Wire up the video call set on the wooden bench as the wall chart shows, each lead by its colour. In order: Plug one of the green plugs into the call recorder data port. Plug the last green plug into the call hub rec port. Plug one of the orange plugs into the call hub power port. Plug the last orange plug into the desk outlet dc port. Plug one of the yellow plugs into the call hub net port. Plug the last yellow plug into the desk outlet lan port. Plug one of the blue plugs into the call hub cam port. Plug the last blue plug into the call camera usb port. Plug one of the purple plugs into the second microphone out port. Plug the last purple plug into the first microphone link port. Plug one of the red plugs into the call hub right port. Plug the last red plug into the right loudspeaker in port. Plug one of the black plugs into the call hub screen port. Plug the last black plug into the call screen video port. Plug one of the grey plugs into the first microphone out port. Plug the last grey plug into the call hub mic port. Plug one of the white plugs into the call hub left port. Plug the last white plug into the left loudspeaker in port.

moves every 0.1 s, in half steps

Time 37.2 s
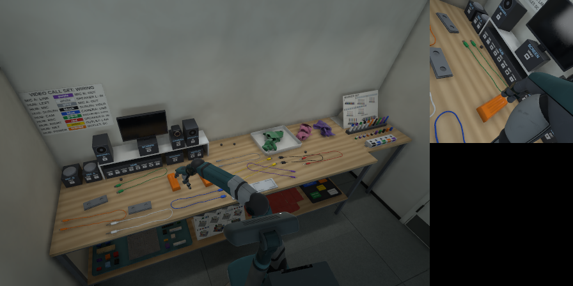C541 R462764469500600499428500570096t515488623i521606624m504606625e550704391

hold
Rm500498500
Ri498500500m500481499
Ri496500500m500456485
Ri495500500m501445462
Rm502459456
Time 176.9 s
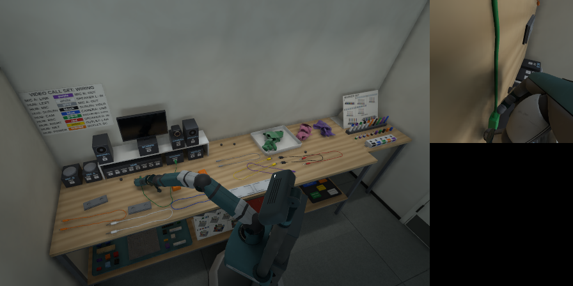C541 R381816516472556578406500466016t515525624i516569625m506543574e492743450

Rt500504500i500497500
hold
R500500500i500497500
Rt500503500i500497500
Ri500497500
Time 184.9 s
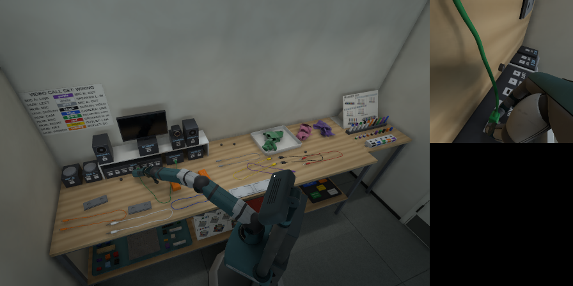C541 R376808530472549582406502467007t518532624i516561625m506545563e490752455

R504490489500498500500i499508500
R506480475t498495500i499505500m500499508
R511472466500496500500t498498501m500500505
R515468465m500501504
R518460459500496500500m500500502
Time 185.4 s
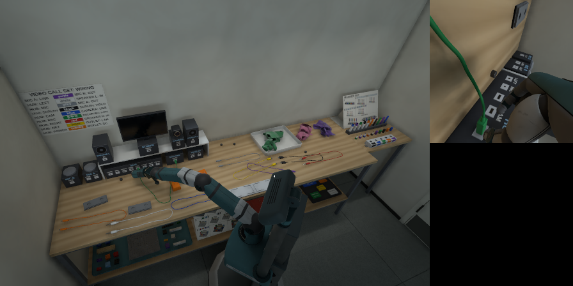C541 R378802523470549582406502465017t515524624i515569625m507544571e492743452

R519452451500494500500m500500502
R517454453m500500502
R513466466500496498500m500500502
R505484481
hold
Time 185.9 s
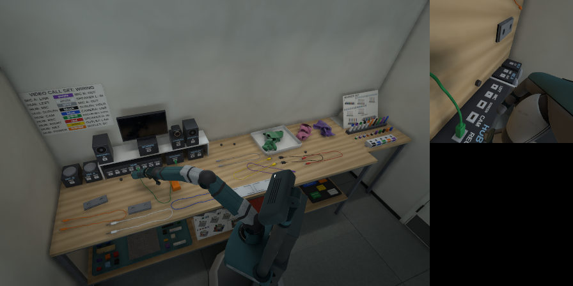C541 R381793513467548581408502462017t515524625i515569625m507544573e497731446

R500498500
hold
hold
hold
Rt500499500i500502501
Rt500492501i500511502
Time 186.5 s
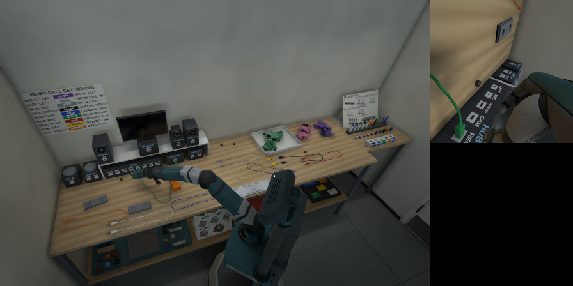C541 R381793513467549581408502461017t515524625i515569625m507543574e497731446

Rt500479502i500524502
Rt500470499i500527499
Rt500472497i500524496
Ri501513496
hold
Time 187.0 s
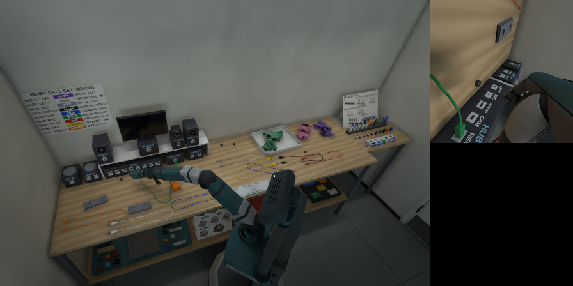C541 R381793513467549581408502461068t515489623i515601625m507544574e497731446

hold
hold
hold
R540498512481514509500t500511501i499489500
R581496524464528516500
R604492531456534519500t500513500i500490499
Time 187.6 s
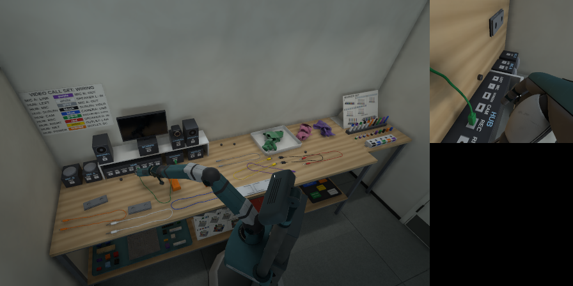C541 R392792516473560576404490474054t515498624i515591626m507544574e502726446

R606496532454538519500t500510495i500491488
R606496534453540521500t500512488i501488482
R608494534453542521500t501512484i501490485
R611496536455542523500t501510487i502491493
R611496536457544523500t501513493i501490499
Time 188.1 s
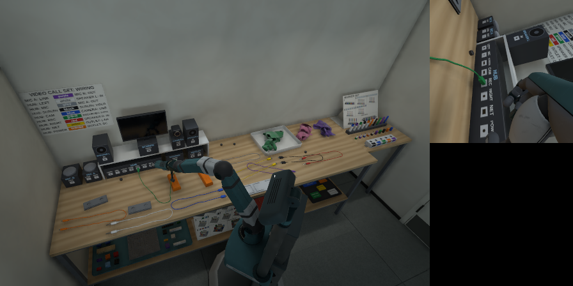C541 R420792523482583553407468519027t516516608i517574608m507544574e517713446

R613496535457546525500i501494499
R615496535458548527500t500504499i500495500
R613496535460548528500i500498500
R613496537460550528500t500499500
R615496537462550530500t500503500
